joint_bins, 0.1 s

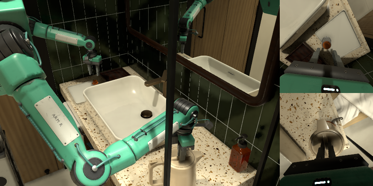R joints 23 41 -22 89 45 -98 28, 567 -422 1006, -1 -1 -100, -20 -98 1, 12. L joints 18 64 -41 97 61 -74 -109, 473 480 964, 0 1 -100, -72 69 0, 44. Torso joints 898. Base. Camera 138 -1040 1746, 33 78 -52, 91 -41 -3

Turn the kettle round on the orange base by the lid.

126 124 135 127 125 126 151 15 128 128 128 128 128 128 128 101 128 128 128 128
